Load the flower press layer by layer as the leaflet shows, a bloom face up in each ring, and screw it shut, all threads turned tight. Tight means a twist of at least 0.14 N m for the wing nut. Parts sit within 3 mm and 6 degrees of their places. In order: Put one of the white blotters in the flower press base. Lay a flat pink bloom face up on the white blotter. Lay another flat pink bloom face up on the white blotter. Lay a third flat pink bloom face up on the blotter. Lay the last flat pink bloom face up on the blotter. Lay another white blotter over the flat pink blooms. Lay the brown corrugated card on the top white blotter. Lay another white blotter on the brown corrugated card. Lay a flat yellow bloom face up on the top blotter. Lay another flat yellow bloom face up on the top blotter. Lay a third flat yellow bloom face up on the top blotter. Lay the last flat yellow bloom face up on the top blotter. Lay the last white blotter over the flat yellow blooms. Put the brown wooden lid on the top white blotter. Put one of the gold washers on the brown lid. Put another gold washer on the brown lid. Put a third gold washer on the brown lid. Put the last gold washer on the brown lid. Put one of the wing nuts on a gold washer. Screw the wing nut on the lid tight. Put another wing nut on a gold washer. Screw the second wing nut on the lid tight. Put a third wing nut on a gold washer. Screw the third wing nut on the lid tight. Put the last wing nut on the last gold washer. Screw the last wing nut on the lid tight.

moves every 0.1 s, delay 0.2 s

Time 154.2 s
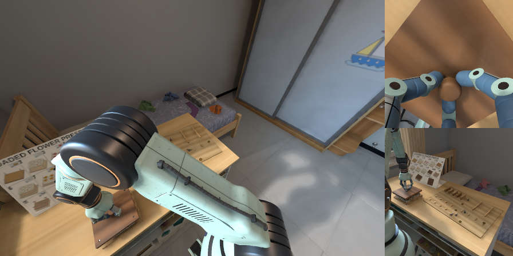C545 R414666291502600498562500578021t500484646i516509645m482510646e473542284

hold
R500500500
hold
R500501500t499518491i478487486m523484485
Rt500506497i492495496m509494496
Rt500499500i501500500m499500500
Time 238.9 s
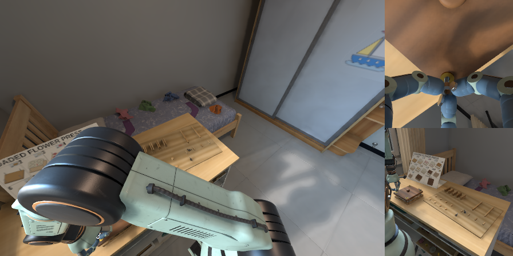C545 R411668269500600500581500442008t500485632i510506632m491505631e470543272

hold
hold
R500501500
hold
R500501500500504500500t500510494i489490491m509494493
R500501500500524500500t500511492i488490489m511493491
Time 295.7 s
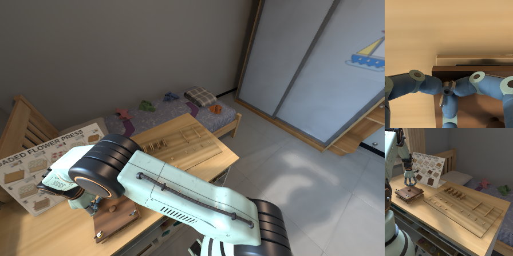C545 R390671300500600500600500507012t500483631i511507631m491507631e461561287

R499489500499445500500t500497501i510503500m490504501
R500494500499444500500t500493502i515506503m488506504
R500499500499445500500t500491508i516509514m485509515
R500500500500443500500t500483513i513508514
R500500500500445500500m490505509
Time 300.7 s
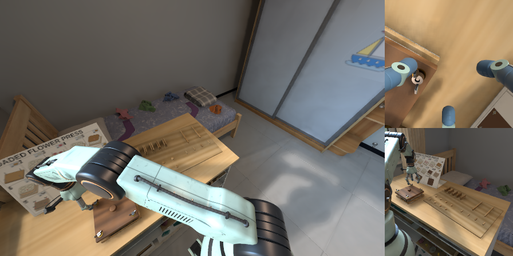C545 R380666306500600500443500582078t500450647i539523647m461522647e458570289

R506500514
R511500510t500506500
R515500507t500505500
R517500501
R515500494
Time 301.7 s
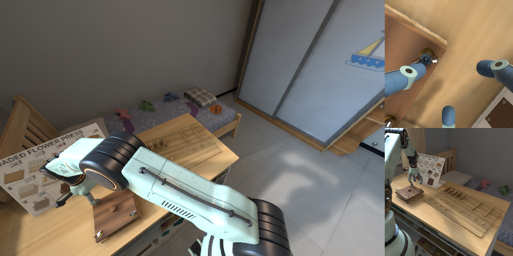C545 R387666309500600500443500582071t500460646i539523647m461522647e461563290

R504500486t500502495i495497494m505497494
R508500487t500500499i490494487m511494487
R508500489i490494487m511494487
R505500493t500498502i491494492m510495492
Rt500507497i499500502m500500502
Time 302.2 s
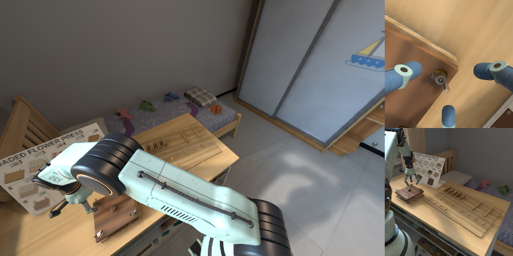C545 R388666302500600500443500582064t500457644i533519641m467519641e461561288

Rt500516493i494497499m505497499
Rt500506495i497498499m503498499
Rt500507492i500500497m500500497
Rt500507494i497498498m503498498
Rt500506497i491494495m510495495
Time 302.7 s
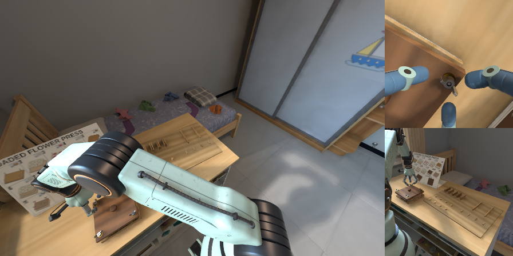C545 R389666300500600500443500582043t500466640i523514634m476514634e462559287

Rt500498499i499499500m501500500
Rt500499497
R500500500500499500500t500503497
R501501501500481500500m498501501
R502502502500459500500
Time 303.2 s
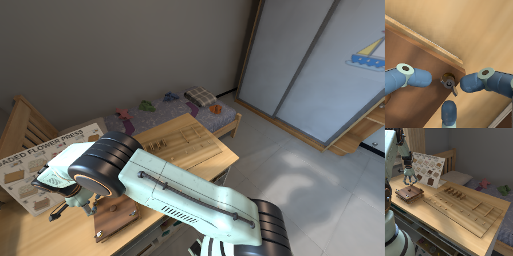C545 R389666300500600500443500582036t500470634i521512631m479512632e462559287

R501502502499449500500
R500502501499446500500
R500503501500445500500
R500503500500445500500
R499503500499445500500
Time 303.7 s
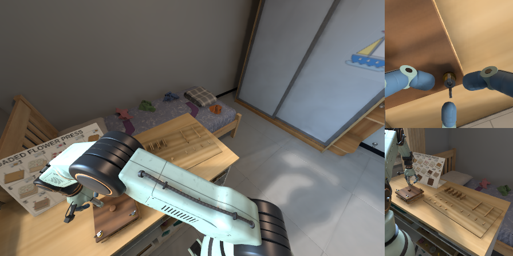C545 R389667301500600500403500525036t500474632i522513632m477513633e462559287

R499503500499446500500
R500503500500445500500
R500503500500445501500
R500503499500446500500
R500503500500446500500
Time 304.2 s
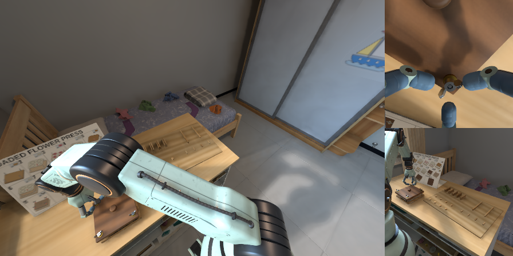C545 R389669301500600500430500428036t500474632i522513632m477513633e461561287

R499503500499446500500
R500503500499445500500
R500502499500446501500
R500502499500447501500t500504500i497499500m503498500
R500501500500465500500t500505500i496498500m504497500
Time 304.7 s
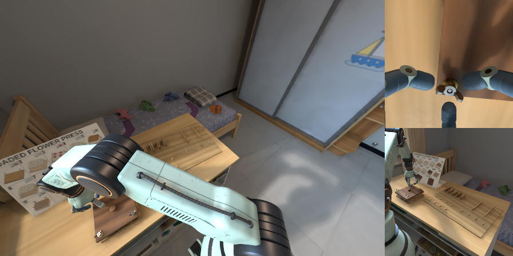C545 R389670301500600500527500404036t500474632i522513632m477513633e461562287

R500501500500487500500m504497500
Rt500503500i496498500m504498500
R500500500500501500500t500503500i496498500m504498500
Rt500503500i496498500m504498500
R500500500500502500500t500503500i496498500m504498500
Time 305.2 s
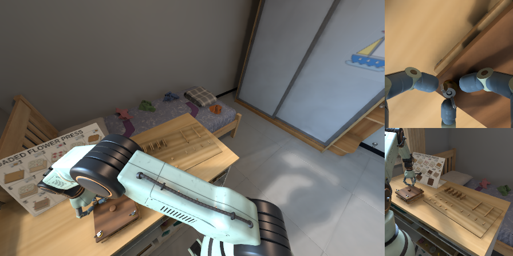C545 R389671301500600500571500430027t500479632i518511632m482510633e461562287

Rt500504500i496498500m504498500
R500500500500501500500t500504500i496498500m505497500
R500500500500501500500t500504500i496497500m500500499
R500500500500503500500t500499500i500499500m501500499
R500500500500520500500t500503497i495497496m506497496
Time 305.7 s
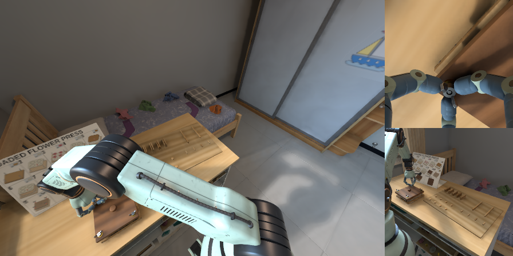C545 R389671301500600500570500428015t500484633i513508632m487507633e461562287

R500500500500541500500t500507495i490494492m511494493
R500500501500552500500i491495493
R501500501500555500500i490494492m510495493
R501500501500555500500t500507495i488493491m511495492
R501499501500556499500t500508495i487492490m512494491
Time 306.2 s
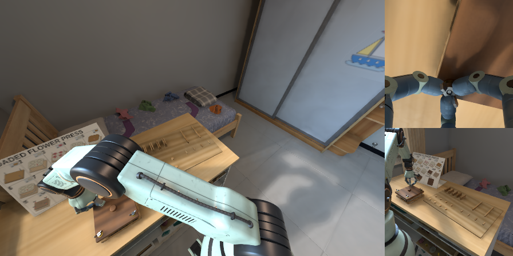C545 R389671301500600500524500403010t500487631i512507632m490505631e461562287

R501499501501555499500t500509494i486492489m513493490
R501499501501555500500
R502499500500555500500
R502499500500556500500
R501499500500556500500
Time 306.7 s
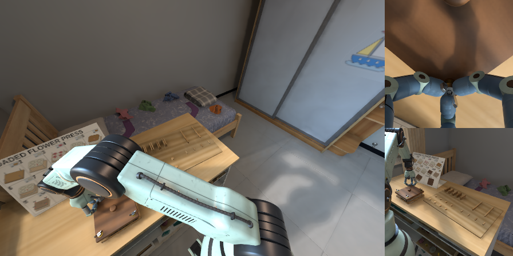C545 R389671301500600500420500439009t500488631i512507632m490505631e461562288

R501499500500555500500
R501499500500555499500
R501499499501555499500
R501499499501555500500
R501499499500555500500
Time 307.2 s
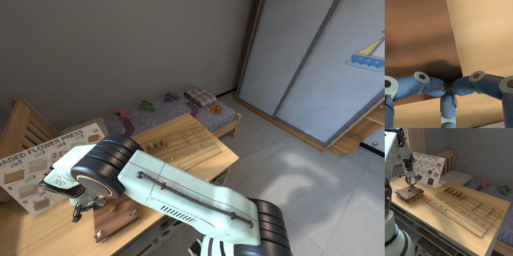C545 R389671301500600500405500530009t500488631i512507632m490505631e461562288

R500499499500555500500
R500499499501555500500i485492488m513494489
R500499499501555500500
R500499499500555500500
R500499499500545500500
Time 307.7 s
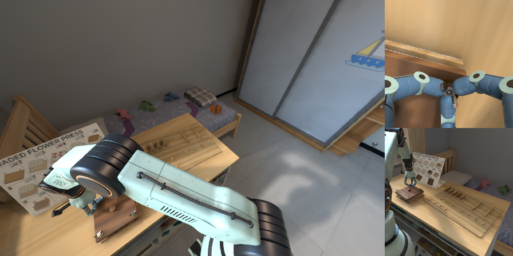C545 R389671301500600500478500598009t500488631i512507632m490505631e461561287

R499499500500535500500
R498499500500529500500
R498499501500527500500
R497500501500527500500t500507495i482495488m510492491
R497499501500528499500m508492493
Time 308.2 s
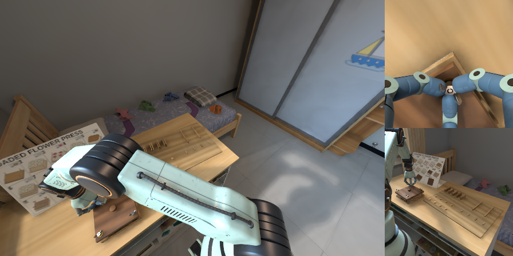C545 R390671301500600500555500584009t500488631i514505632m493506630e461561287

R498499501500528500500
R498500501500527500500
R498500501500519500500i478496487m505493495
R499499501500508500500i480497488m504495496
R499499501500501500500t500502499i490498496m501498499
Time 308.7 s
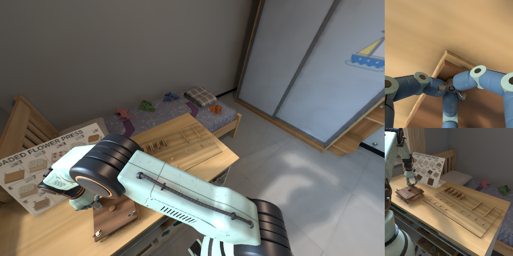C545 R389671300500600500589500546008t500488631i518504632m496504628e461562287

R499500501500498500500t500499501i498500500m499501501
R499500501499497500500t500496500i500502499m497502500
R500500502499497500500t500494500i501503499m495504501
R499500502t500485500i507508499m485508502
Rt500483501i507509499m485508503
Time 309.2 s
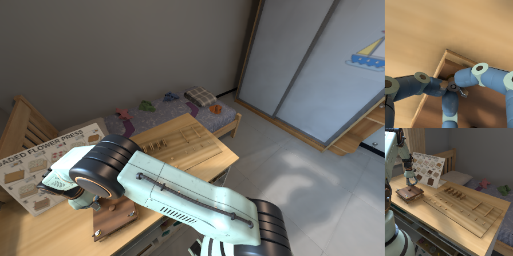C545 R389671300500600500590500543011t500488631i521504633m495504628e460562287

Rt500485502i503508500m488505503
Rt500496501i498503500m493503502
Rt500502501
Rt500504500i497499500
R501500500t500503500
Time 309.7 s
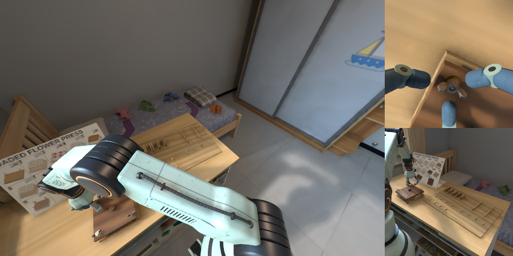C545 R389671301500600500590500544041t500469632i526514632m479513632e461562287

hold
hold
R500489499t500497500i503502500m496502500
R501476499
R508464498
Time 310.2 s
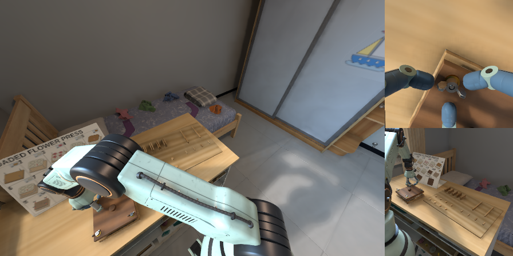C545 R389671301500600500590500544037t500473633i523513632m478513632e461562287

R515456496
R520455494
R523458494
R519469495
R513478497
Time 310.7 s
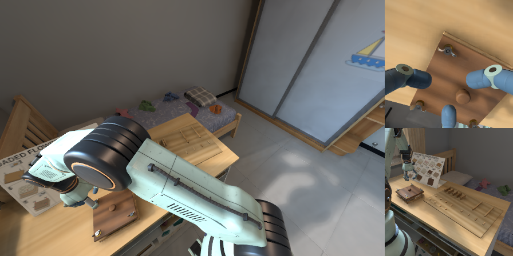C545 R395651299499600500590501544044t500470633i526515632m474515632e470546285

R506489499
R502497500
hold
hold
hold
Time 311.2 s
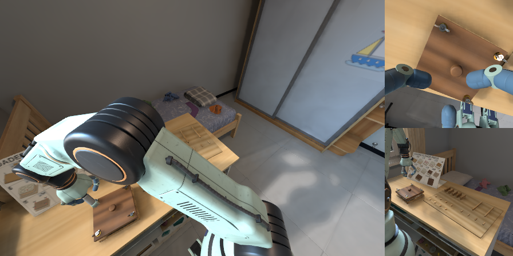C545 R401641297500600500590500544044t500470633i526515632m474515632e477538284

hold
hold
hold
hold
hold
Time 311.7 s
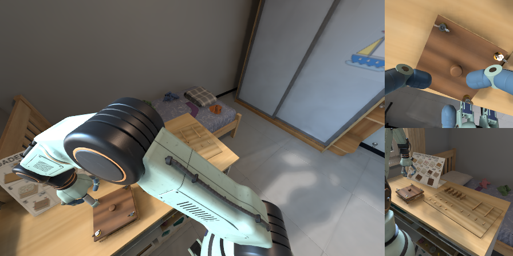C545 R401641297500600500590500544044t500470633i526515632m474515632e476538284

hold
hold
hold
hold
hold
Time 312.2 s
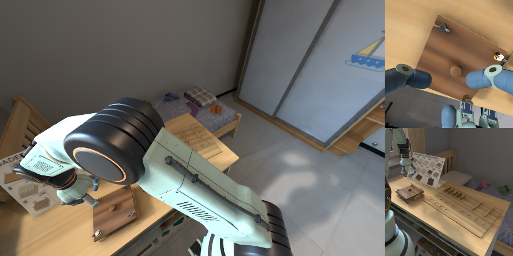C545 R401641297500600500590500544044t500470633i526515632m474515632e476538284

done
